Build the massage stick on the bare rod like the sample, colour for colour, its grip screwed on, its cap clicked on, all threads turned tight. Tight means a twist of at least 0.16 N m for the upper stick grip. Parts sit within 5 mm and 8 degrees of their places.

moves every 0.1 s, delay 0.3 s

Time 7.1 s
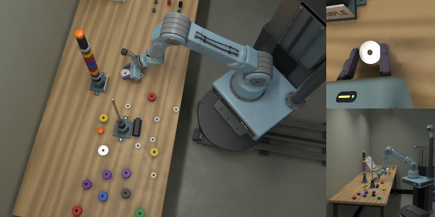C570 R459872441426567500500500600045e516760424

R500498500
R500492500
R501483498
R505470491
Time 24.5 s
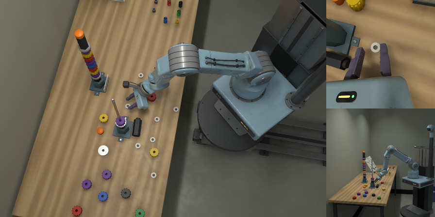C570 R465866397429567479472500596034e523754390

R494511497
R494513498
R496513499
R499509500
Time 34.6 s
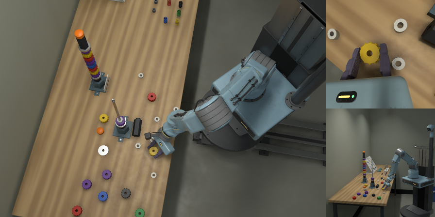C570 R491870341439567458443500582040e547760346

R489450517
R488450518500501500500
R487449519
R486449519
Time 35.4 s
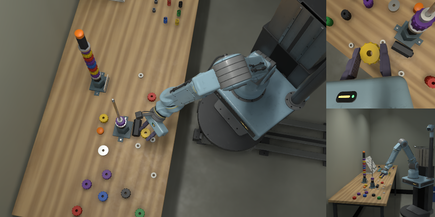C570 R482831354439567458444500583040e560729373

R487456515500501501500
R488460515
R489462514
R488462514500501500500e513494509
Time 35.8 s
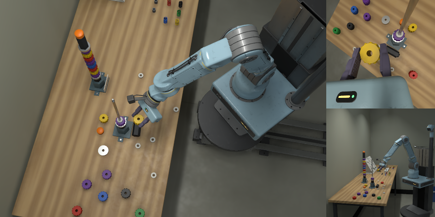C570 R476810362438567459445500584040e567720390

R487461513e512496502
R485458512
R483456516
R484464513
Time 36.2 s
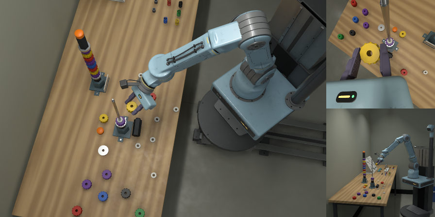C570 R471794367438567460446500584040e572717395

R487476507
R491487503
hold
hold
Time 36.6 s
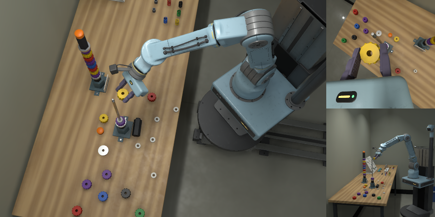C570 R464778373438567460446500584040e573716396

hold
hold
R494501496
R487502491
R483504488
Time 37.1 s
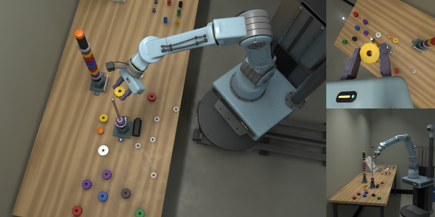C570 R463777373438567460446500584040e573717396

R484505490
R490508494
R497511498
R501513500
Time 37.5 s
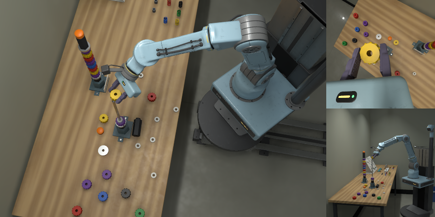C570 R458778369438567460446500584040e567719392

R500516500
R500525500
R500535501
R500545500
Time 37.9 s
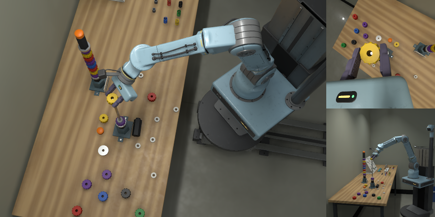C570 R456783368438567460446500584040e565721392

R500551500
R500554500
R500554500e474518489
R500554501
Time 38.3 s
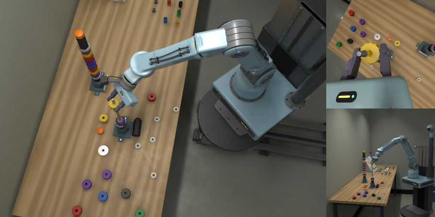C570 R456800368438567460446500584040e557724391

R500551500500500500500
R500543501
R500533500
R500522500
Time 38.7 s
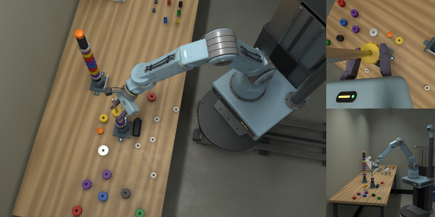C570 R456823368437567460446500584040e545733386

R500515500
R500507500
hold
hold
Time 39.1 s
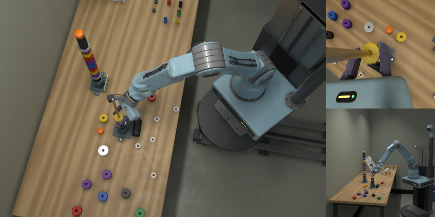C570 R456836369437567460446500584040e540739381

hold
R499500501500500500510
R499499503
R505497506
R514496508500500500487
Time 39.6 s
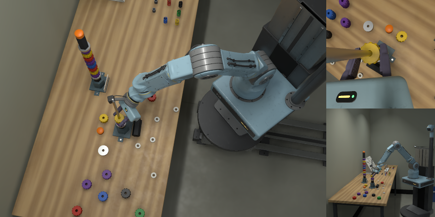C570 R456837368437567460446500584040e539740381

R528503506
R538513500500501500500
R540523490501502500500
R538531483501502499500
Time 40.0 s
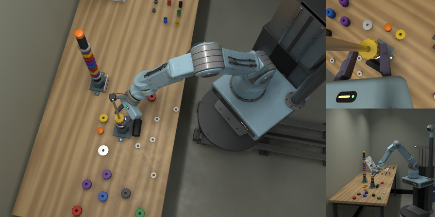C570 R460836371437567460447500585045e542737382

R536536478500502499500
R535536478500503500500
R534537478
R531534481500502500500
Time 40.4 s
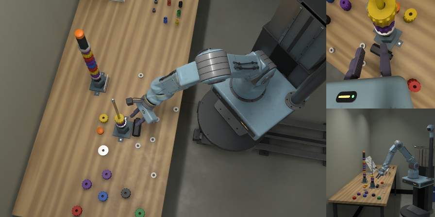C570 R477847367437567462448500586034e544741371

R523527487
R515518492
R507509497
hold
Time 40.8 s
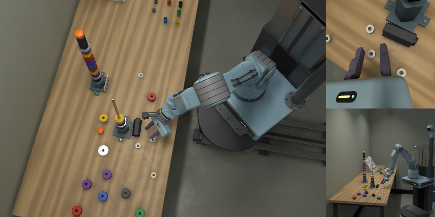C570 R491862358435567464451500587034e544752356

hold
hold
R497503498
R494506497
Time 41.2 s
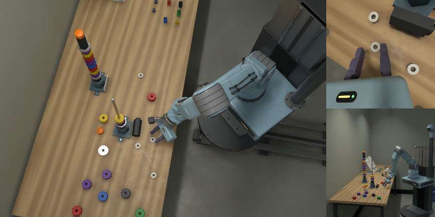C570 R493866357435567464451500587034e544754354

R494510496
R495513497
R497513498
R498509499
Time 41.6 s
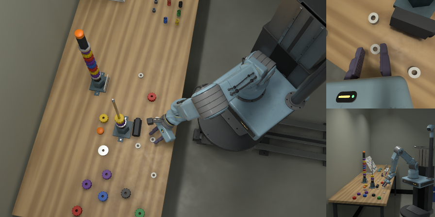C570 R492868356435567464451500587034e543756353

R500505500
hold
hold
R500500500500500500479
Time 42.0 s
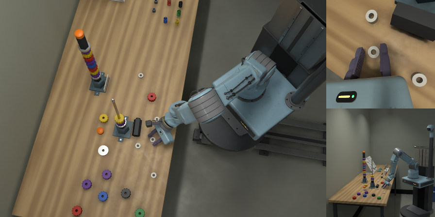C570 R491872355435567464451500587034e541761351

hold
hold
hold
hold
hold
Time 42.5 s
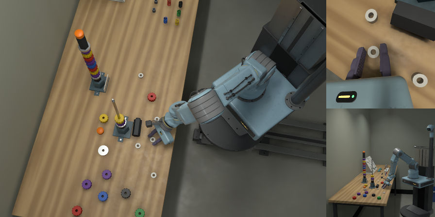C570 R491872355435567464451500587022e541761351

R500498500
R500492501e502491506
R499483501e506482510
R495469504
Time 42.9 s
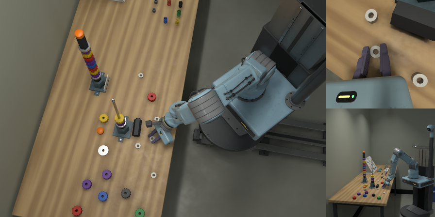C570 R491872355435567464451500587021e541760352

R490457506
R488451508
R487449509500499500500
R486448509
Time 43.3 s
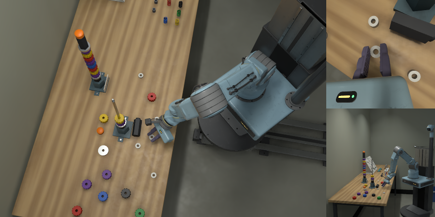C570 R489862356435567464451500587021e546749358

R486448510500499500500
R486448509500499500500
R485449509500499500500
R485450508500498500500
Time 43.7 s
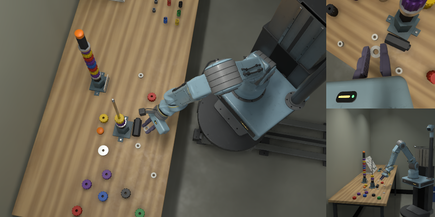C570 R484840360436567463451500587021e556732373

R486452508
R488457508
R489465506500499501500
R489469505
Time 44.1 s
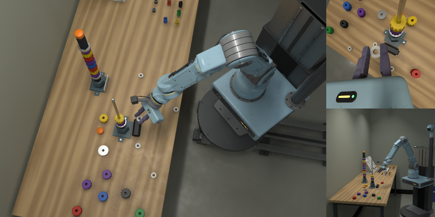C570 R477818364437567462449500586021e565721390

R490469504e510495511
R489467505500499500500e511496502
R489467504e510497497
R486463505500499500500e508497497
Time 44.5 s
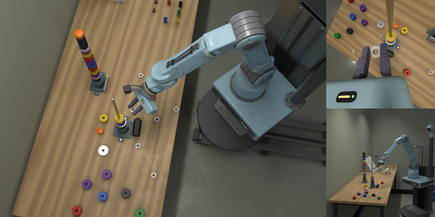C570 R473803366437567461448500585021e569718398

R483458506
R483464505
R486476503
R491487501
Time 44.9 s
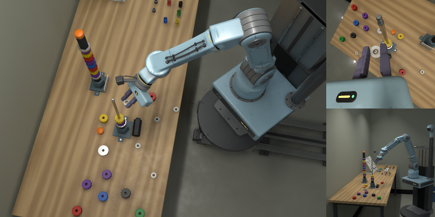C570 R467787368437567460447500585021e573716397

hold
hold
R499500499
R493501496
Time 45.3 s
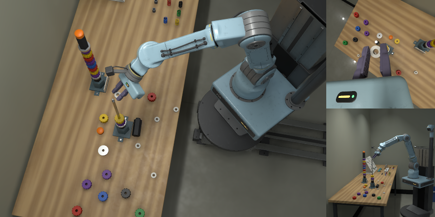C570 R462778370437567461447500585021e572717396

R488503493
R489506493
R493509495
R497511498
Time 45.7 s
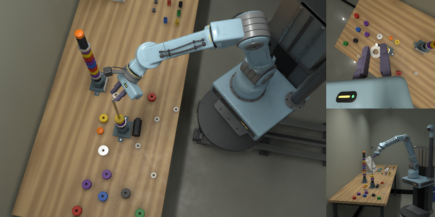C570 R460779368437567461447500585021e569718395

R499514499
R500517500
R500523500
R500535500
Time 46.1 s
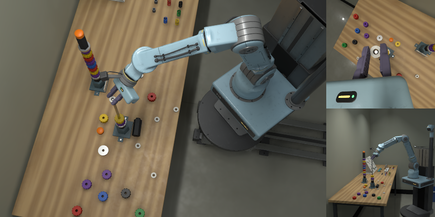C570 R458783367437567461447500585021e566719393

R500546500
R500550501
R500549501
R500550500
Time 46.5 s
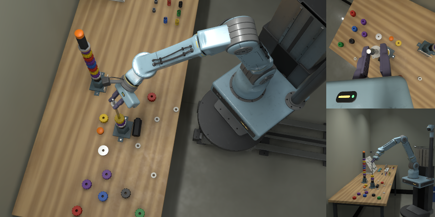C570 R458798366437567460447500585021e560722394

R500551500
R500545500
R500537500
R500525500500500500500
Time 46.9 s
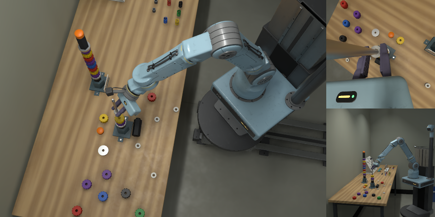C570 R457819367437567460447500585021e549729391

R500516500
R500509500
hold
hold
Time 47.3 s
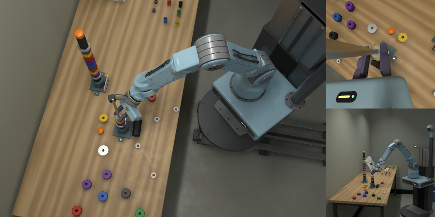C570 R457832367437567460447500585021e543735386

hold
R499500502500500500511
R500500503
R505498506
R512496510500500500523
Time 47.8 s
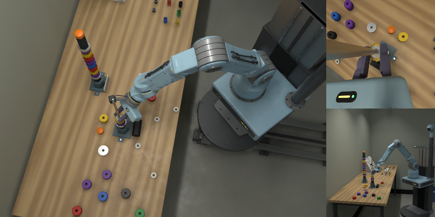C570 R457832367437567460447500585021e542735386

R522501519500501500500
R530509527500503499500
R532517533500506499500
R529525535500509500500
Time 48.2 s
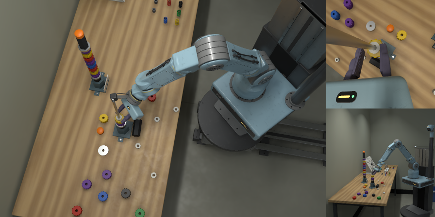C570 R461832371437567460447500585045e545733387

R527530536500511500500
R527530536500511500500
R527530537500511500500
R526530536501511500500
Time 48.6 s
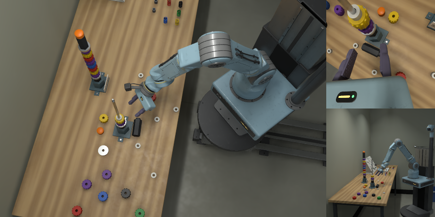C570 R474840385433567467456500590052e543734387

R525530534500510499500
R523528531500508500500
R517523524500505500500
R511516514500503500500
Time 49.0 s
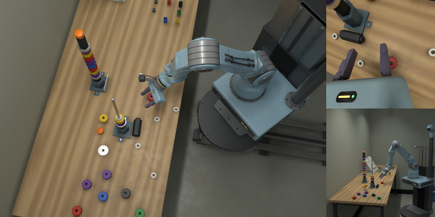C570 R485853401429567479471500596052e533743388

R505508506
R502502502
hold
hold
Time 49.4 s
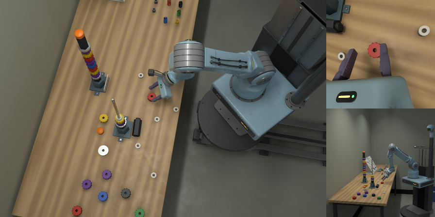C570 R492862410427567484478500598052e525750391

R495506499
R492511498
R492516499
R496518499
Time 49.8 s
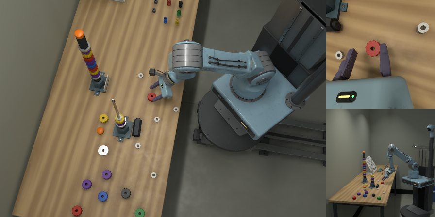C570 R492862410427567484478500598052e525751391

R498518500
R500514500
R500507500
R500502500
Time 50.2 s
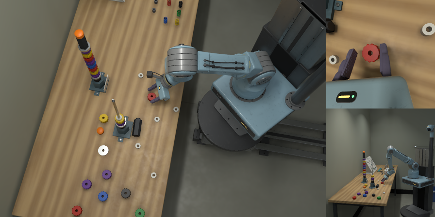C570 R489869410427567484478500598052e520759390

hold
R500500500500500500478
hold
hold
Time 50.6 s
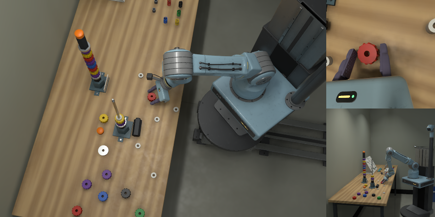C570 R489872410427567484478500598052e518761390

hold
hold
hold
R500499500
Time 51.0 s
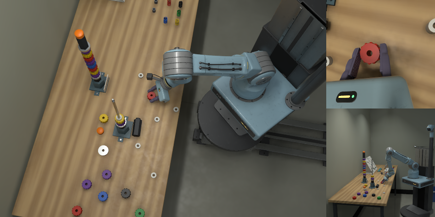C570 R489872410427567484478500598040e518761390

R500492500
R499482498e513479501
R495467492500498500500e526464499
R491456486500497500500e537454496
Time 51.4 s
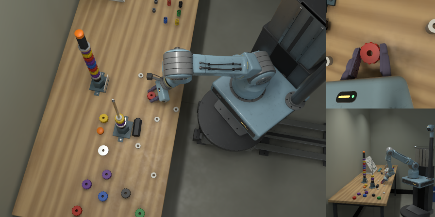C570 R489870410427567484478500598039e519760390

R488451483500496500500
R487450481500495500500
R486450481500494500500
R486449481500494500500
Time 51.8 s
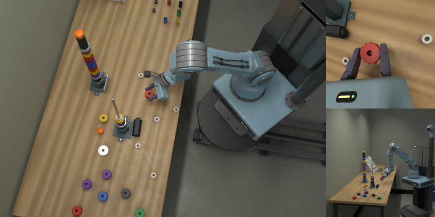C570 R486853404428567481474500597039e533742389

R486449481500494500500
R486450480501493500500
R486450480500493500500
R486450480500493500500
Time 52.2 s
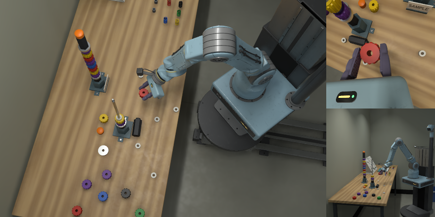C570 R480831396430567474466500594039e553726393

R487456482500494500500e524488520
R488460484500495501500
R488462485500495501500e515494505
R488461484500495500500e512496495
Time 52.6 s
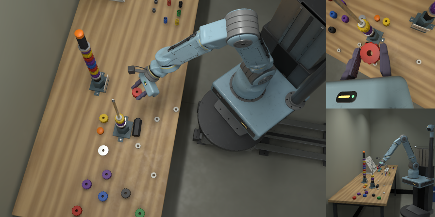C570 R474810387433567468457500590039e566718401

R488461483500496500500e510497491
R487458482500496500500
R486456481500496500500
R487464484500497500500
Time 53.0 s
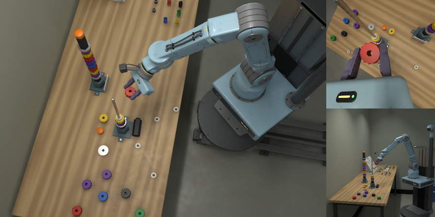C570 R469794380435567463451500587039e572716401

R491477488
R495488493499499500500
R498496498
hold
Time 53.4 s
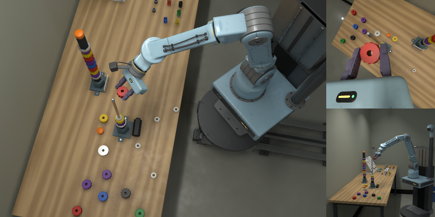C570 R464779373437567461447500585039e573716398

hold
R493501496
R486502491
R482504488
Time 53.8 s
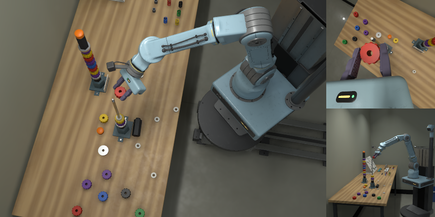C570 R463777373437567460446500584039e573716398

R484505490
R490509494
R496512498
R500514500
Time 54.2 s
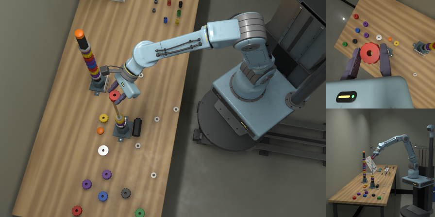C570 R457779369438567460446500584039e567719394

R501517500
R500528500
R500540501
R500550501501500500500
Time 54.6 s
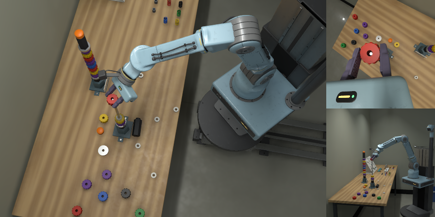C570 R456785368437567460446500584039e564720394

R500554500
R500555500
R500553501500500499500
R501546500
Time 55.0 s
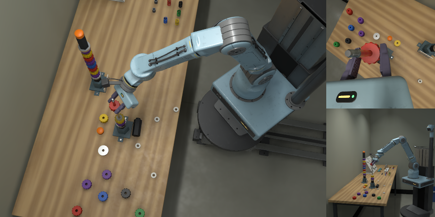C570 R456805368437567460446500584039e555724394

R500537500
R500526500
R500517500
R501508500
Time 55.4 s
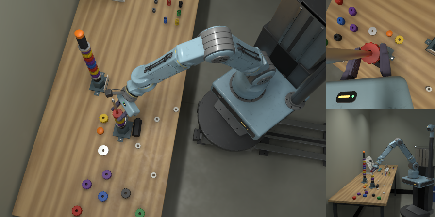C570 R456825368437567460447500585039e545732390

hold
R500500500
hold
R500500500500500500511
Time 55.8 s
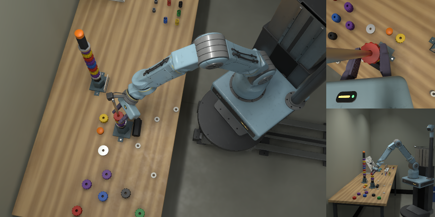C570 R456830368437567460447500584039e543734388

R499500501
R499499503
R504498506
R511496508500500500484
R523498509500501500500
